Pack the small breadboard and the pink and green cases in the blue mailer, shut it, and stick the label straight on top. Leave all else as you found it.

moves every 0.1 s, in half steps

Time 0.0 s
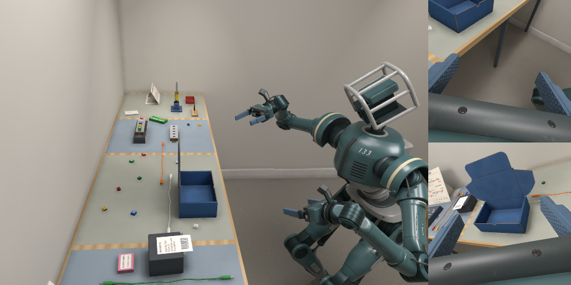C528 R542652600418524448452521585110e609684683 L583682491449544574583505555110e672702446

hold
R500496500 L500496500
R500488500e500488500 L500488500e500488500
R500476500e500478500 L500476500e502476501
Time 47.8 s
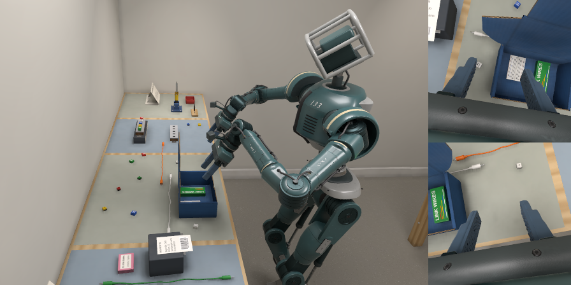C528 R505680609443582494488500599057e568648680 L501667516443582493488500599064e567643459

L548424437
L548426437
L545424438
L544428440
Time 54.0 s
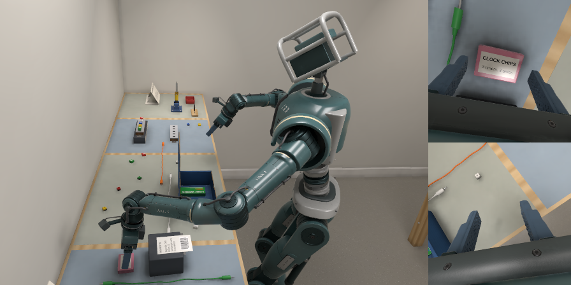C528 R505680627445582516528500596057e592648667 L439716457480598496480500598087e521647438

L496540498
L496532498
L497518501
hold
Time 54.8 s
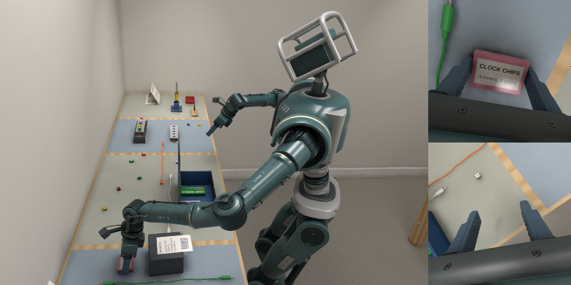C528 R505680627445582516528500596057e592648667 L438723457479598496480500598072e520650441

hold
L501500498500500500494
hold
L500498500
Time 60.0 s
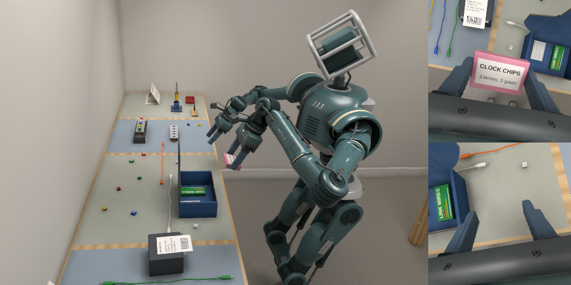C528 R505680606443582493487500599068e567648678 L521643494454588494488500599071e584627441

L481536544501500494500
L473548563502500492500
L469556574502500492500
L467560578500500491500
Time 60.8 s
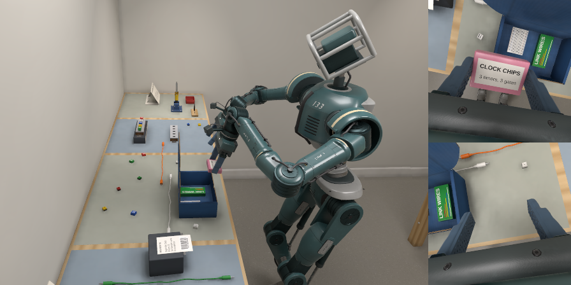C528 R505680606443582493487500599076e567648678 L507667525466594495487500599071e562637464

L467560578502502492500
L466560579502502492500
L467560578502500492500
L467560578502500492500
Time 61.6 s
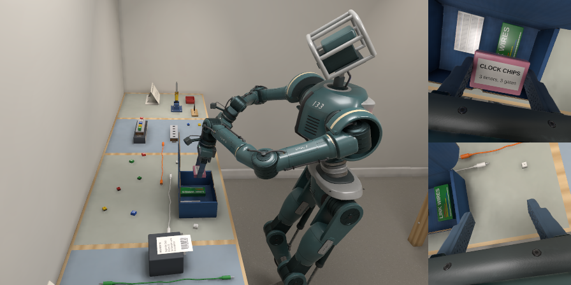C528 R505680606443582493487500599076e567648678 L493695557479598497487501599071e552645499

L486576526501500498500
L493580512
L498574504
L500562500
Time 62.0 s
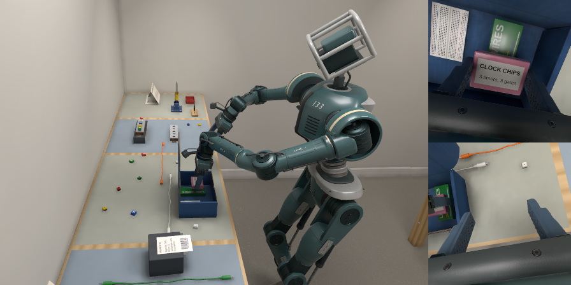C528 R505680606443582493487500599076e567648678 L492712560479598497487501599071e554651507

L500544500
L500526500502500501510
L501512498
hold
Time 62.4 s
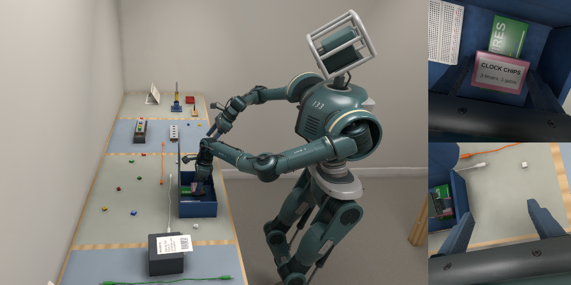C528 R505680606443582493487500599076e567648678 L492717560479598497487500599081e555654508

hold
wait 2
L500498500
L500486500
L500470500
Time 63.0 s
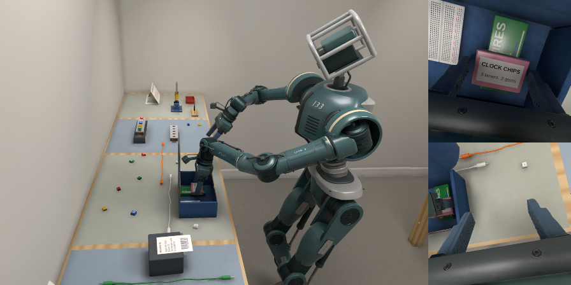C528 R505680606443582493487500599076e567648678 L492716560479598497487500599081e555653507

L498444499
L498422499500500500495
L499416490499504502500
L499422477502508505500
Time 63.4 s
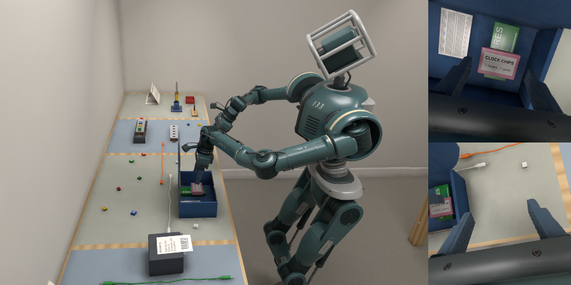C528 R505680606443582493487500599076e567648678 L492703559478598498488500599076e553648503

L500436459502512513500
L500450441503516520500
R494496494500496500500 L500462429504520523500
R488492489499490502500 L499466422505522523500
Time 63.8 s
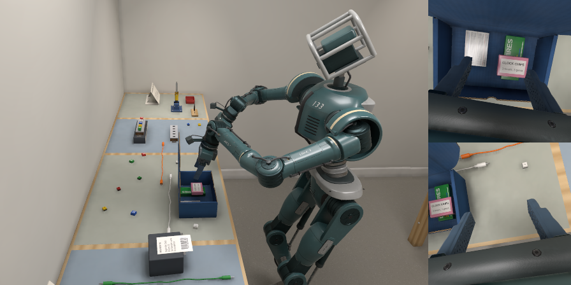C528 R504680606443582492485500599076e567648678 L492688547465594503501497600076e555646485

R475484479498482504500 L499468422504524525500
R464478474497474505500 L498468424504524525500
R458476468496468507500 L500466425504522525500
R456474464496466507500 L501466423504522525500
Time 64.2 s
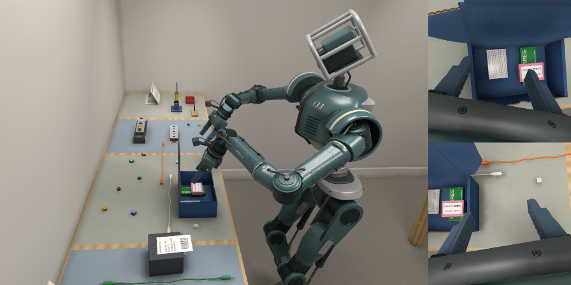C528 R498676600443579480468501595076e565647676 L492681530449585513519496598076e565645464

R457474463496466507500 L501466423504524525500
R457472463496466507500 L500466425505524523500
R459474466496468507500 L501466428505522523500
R463476471499472506500 L501470435505518523500
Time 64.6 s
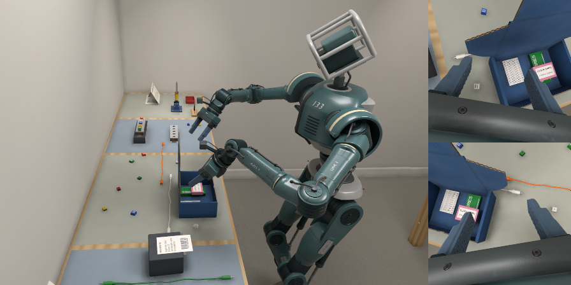C528 R488670592446576463445501583076e560645673 L492673513437573526537498593076e580642447

R473482478500478504500 L500478450504514518500
R484490484498486504500 L500486470501510510500
R492498493 L499494486
R498500499
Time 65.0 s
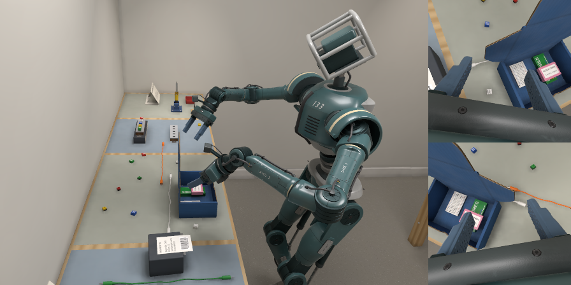C528 R484668588449574457436500577076e557645670 L493670506433567532544500590076e588640442

R500500500500500500500
L500500500
R498504499 L496502503
R487518491500498500500 L483516511500502500500
R474536481500496500500 L467530519502504501500
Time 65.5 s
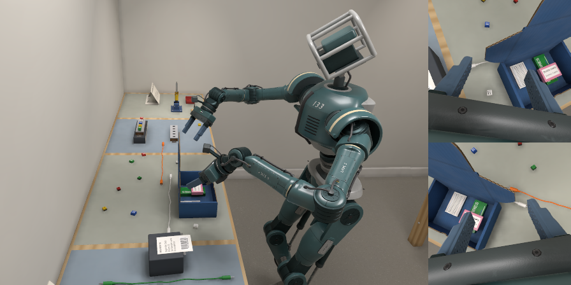C528 R483669587449574456435500576076e556646669 L491671506433567532544500590076e586641443

R464550474501496498500 L455544524502504501500
R460556469 L450550525500504500500
R463556468 L451550528
R471550470 L459544525500498500500
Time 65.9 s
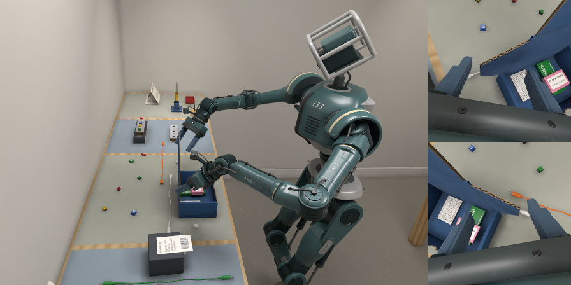C528 R475681581451575456434501575076e552650661 L480681512434567535547500588076e578646450

R495530477499510502500 L487530525500488500500
R519512481499522502460 L514512524500478500460
R533502481502528501460 L528500524500472500460
R534500480500528500460 L527496526500472500460
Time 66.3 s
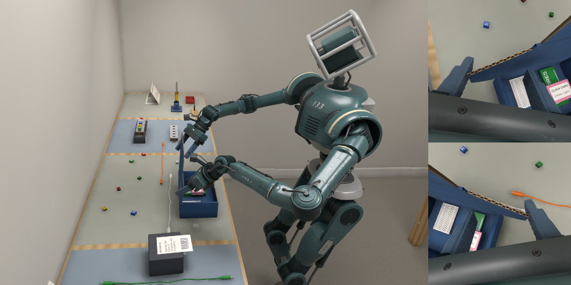C528 R476685578444575464445499584064e552654658 L481686515430568524533501595068e577650454

R530498471497528501460 L520496534502472501460
R519502483500532500460 L512500520500466500460
R514500487500534500460 L512500516500464500460
R514500487500534500464 L510498515500466500460
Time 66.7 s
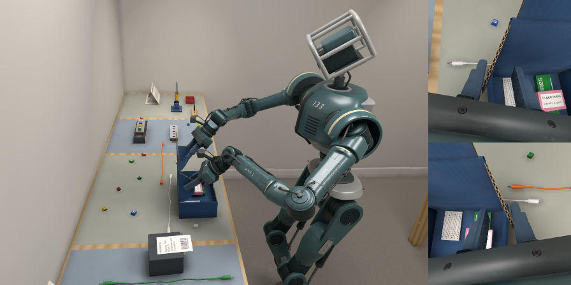C528 R481685574437575478466500594027e551658652 L484685520426567507509500600037e574655460

R515498490500534500500 L511498513500466500500
R514498492500532500500 L512496511500468500500
R510498494500524500500 L509498509500478500500
R506498497502514501500 L506498506500486500500
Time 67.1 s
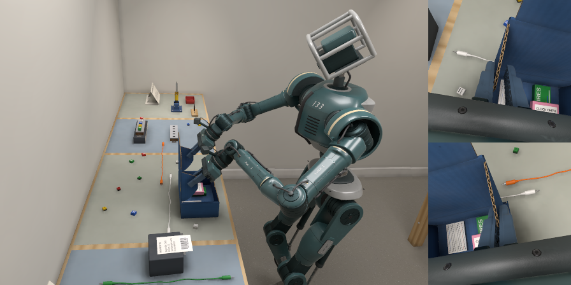C528 R484685573434575492488500599002e549660645 L487685522426567491488500599011e571658467

hold
R502500496500500500500
R502500496
hold
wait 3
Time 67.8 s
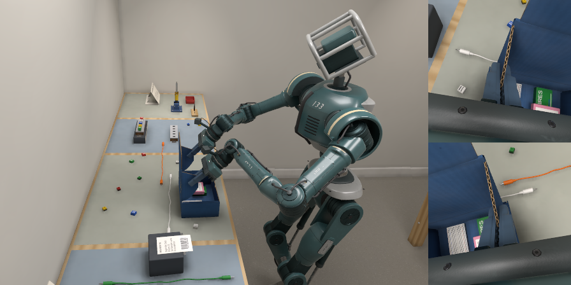C528 R484685573433574494492500600002e549660644 L487685522427567488484500599002e570659468

R506502497501498507504 L504502505501502507504
R513506498499498515500 L511506506499502515500
R519510499497496521500 L517510507497502521500
R519512499497496526500 L519514506499502527500
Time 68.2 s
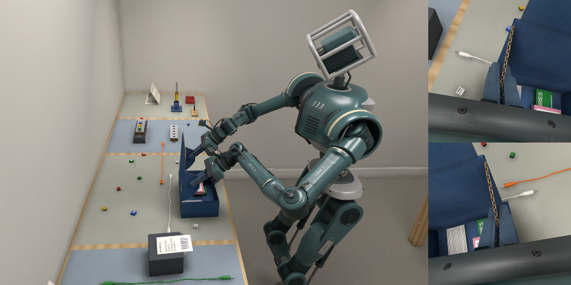C528 R486686573426567493492501600002e552663647 L489686523420559487484500599002e573661467

R522516498497498530500 L519516506497502530500
R522518498497498530500 L519520506497502530500
R520520497499496531500 L518522505497502530500
R520520497500496530500 L518524505498502529500
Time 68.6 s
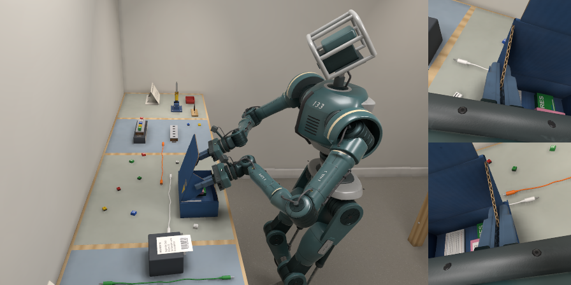C528 R490689574412547492492502600002e559669651 L493689523408537486484499599002e580667466

R518520496499496527500 L516524504499502527500
R515520497498496524523 L513524505499502522500
R509514496500496513500 L509518505500502513500
hold
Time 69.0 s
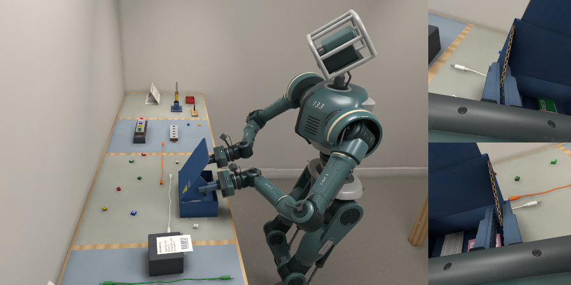C528 R493693573405531490491503600015e564673652 L496692524403519485485498599002e584672466

hold
hold
hold
R504500502
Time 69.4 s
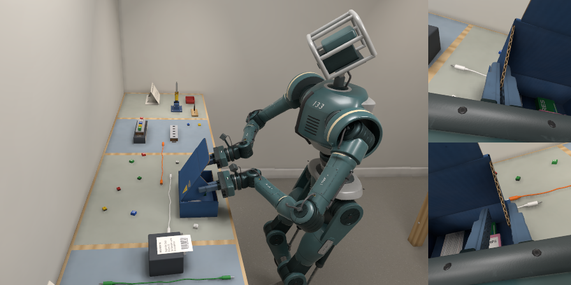C528 R493693573406531490490502600025e564672652 L496692524403519485485498599002e584672466

R520494502
R539486503500500500530
R551474507496504498500
R551466512492510493500
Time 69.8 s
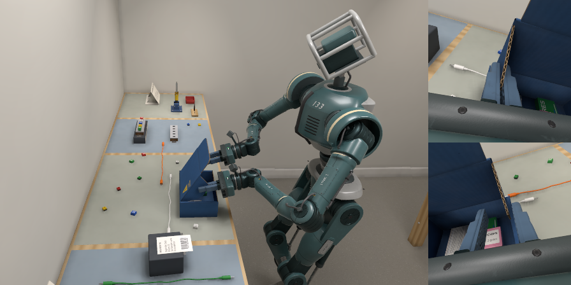C528 R502688575406532491492504600040e566673654 L496692524403519486485497599002e584672466

R530458516486516488500
R510456519480522482500
R500454521478524481500
R498454520480526482500
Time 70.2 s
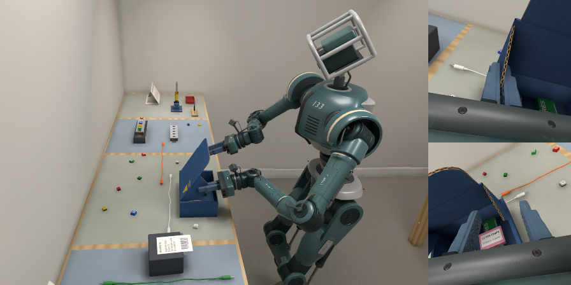C528 R505679579410544501509518598055e565674652 L496692524403519486485497599002e584672466

R498454520480526482500
R499454518478524481500
R501454519478524481500
R501456519480524482500
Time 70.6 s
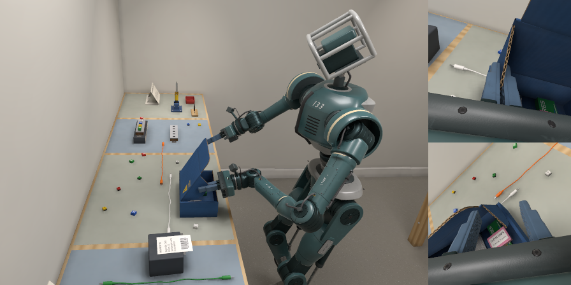C528 R505669584418557508530530590055e561674645 L496692524403519486485497599002e584672466

R500464512484520484500
R498468499486514488500e466472484
R496472500487512491500e433406532
R492474502484520487500e417360548
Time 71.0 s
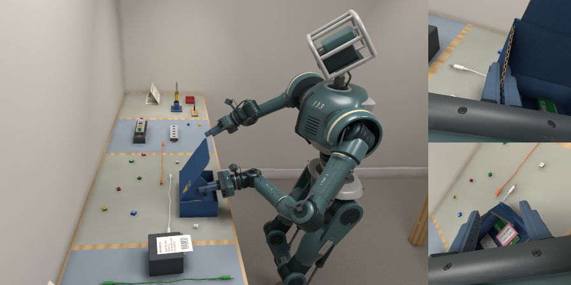C528 R505662584425565510543536583055e552664644 L496692524403519486485497599002e584672466

R489474496480526482500e434372521
R485472478478526481500e453410486
R481474460479524480500e462440461
R478478452479524480500e469452453
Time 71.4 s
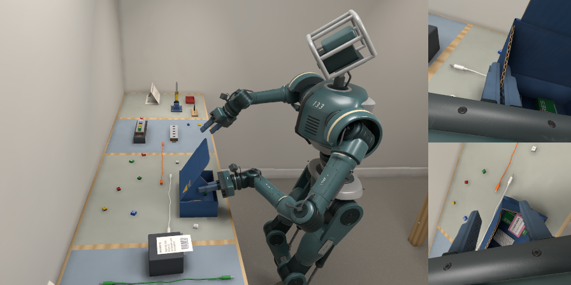C528 R501656578438577513563539567055e540643643 L496692524403519486485497599002e584672466

R477478451478524481500e473452453
R477478451477522483500e478452456
R478478452478522481500e482450458
R478480449478524481500e484448457
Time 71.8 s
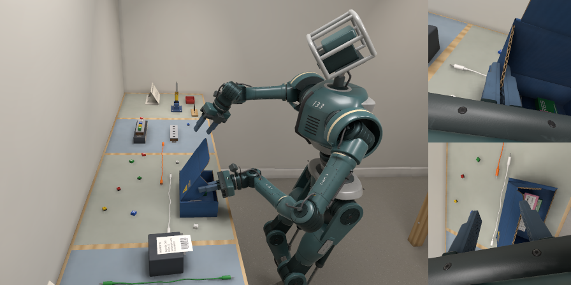C528 R497652567452587510579538547055e535632633 L496692524403519486485497599002e584672466

R478486449479524484500e489454462
R479502447479522484500e492462464
R480520446477522483500e495476463
R480532444478524481500
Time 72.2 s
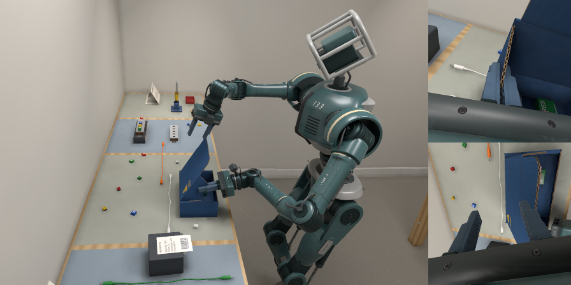C528 R492653555466594503591532527055e533624624 L496692524403519486485497599002e584672466

R480536444478524481500
R498542458484516487500
R520544479491508495500
R530548496496504500500
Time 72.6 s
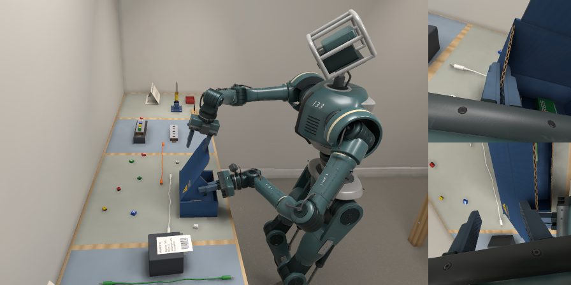C528 R494662547474597497596526513055e533629617 L496692524403519486485497599002e584672466

R528554504498502499496
R520564504
R511572504501498498494
R499574502502498501494
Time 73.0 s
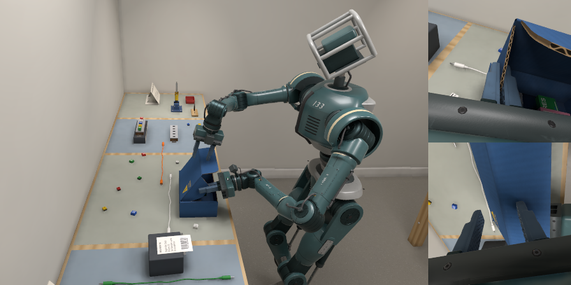C528 R498674548476597496596525513046e535636620 L496693524403520486485498599002e585672466

R487566502501500503494
R487546502502500501495
R494528503503500499500
R495524502503500499500
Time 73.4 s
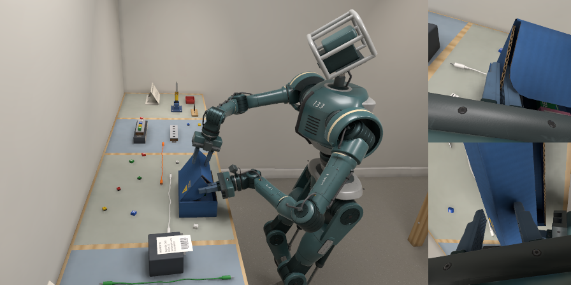C528 R497679548476597496596524513041e535639620 L496693524403520486485498599002e585672467

R494522503
hold
hold
R495514502 L499496497502500496512
R496510503 L503496495
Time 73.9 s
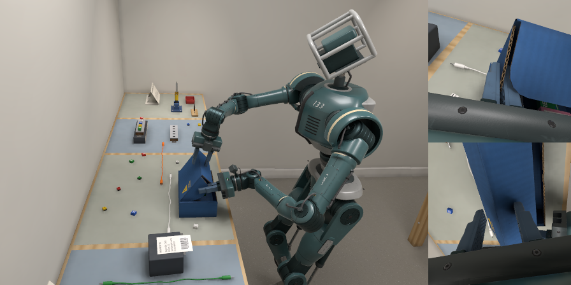C528 R497679548477597496596523513041e535639620 L496693524403520486485498599003e585672466

R497508501 L514496499501500498500
L532494504
L559488509e517502486
L579484506501498498514
